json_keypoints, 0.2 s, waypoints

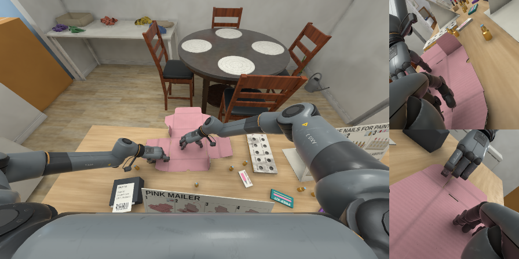R 495 17 17, 0 2 -100, -3 100 2, 96, tips 17 -10 122, 29 106 123, 6 107 124, -18 107 121. L 401 192 21, 2 -10 -99, -21 97 -10, 26, tips 16 -16 109, 26 -74 109, 6 -44 75, -13 -40 67. Base. Head 0 54. Camera 119 0 718, 58 0 -81, 0 -100 0
{"right": {"points": [495.0, 14.3, 136.6, 497.2, -40.9, 15.3, 493.6, 75.0, 17.9], "thumb": [17.5, -9.8, 121.8], "index": [29.1, 106.4, 123.3], "middle": [5.6, 107.2, 124.1], "ring": [-18.0, 106.8, 120.9]}, "left": {"points": [398.0, 204.3, 139.9, 396.1, 214.6, 18.1, 405.6, 169.8, 22.9], "thumb": [16.5, -16.3, 109.1], "index": [26.4, -73.7, 108.8], "middle": [5.6, -43.9, 74.8], "ring": [-13.1, -40.3, 66.8]}, "base": [0.0, 0.0, 0.000], "head": [0.000, 0.950]}

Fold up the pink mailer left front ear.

{"right": {"points": [495.8, 15.5, 127.3, 496.9, -42.1, 7.2, 493.6, 73.8, 7.5], "thumb": [18.1, -7.5, 122.3], "index": [29.1, 105.5, 123.5], "middle": [5.6, 110.8, 124.4], "ring": [-18.2, 107.0, 120.9]}, "left": {"points": [399.6, 196.9, 153.7, 397.5, 204.7, 32.1, 406.2, 163.6, 36.7], "thumb": [18.5, -20.3, 107.1], "index": [26.3, -73.8, 109.2], "middle": [5.6, -43.9, 74.9], "ring": [-13.1, -39.9, 67.1]}, "head": [-0.001, 0.949]}
